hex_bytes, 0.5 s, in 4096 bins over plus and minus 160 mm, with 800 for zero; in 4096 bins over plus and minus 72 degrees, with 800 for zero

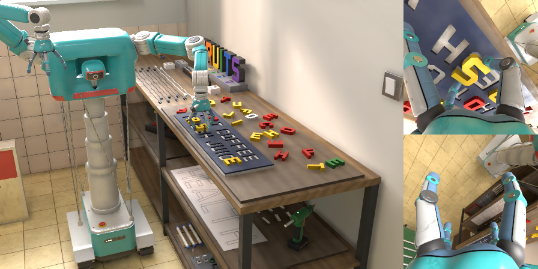R -652 521 1903, 0 100 0, 94 0 35, 126, tips 0 -73 123, 72 0 123, 0 72 123, -72 0 123. L -12 790 1912, 1 100 -2, -93 0 -36, 55, tips 0 34 123, 99 0 106, 0 -35 123, -98 0 107. Base. Camera 844, -1 40 92, 100 2 0

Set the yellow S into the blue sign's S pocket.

8008008008008008000008008008008008008008008008008008008007FC7F88708017F8800AE1800800800800800800800800800800800800800800800
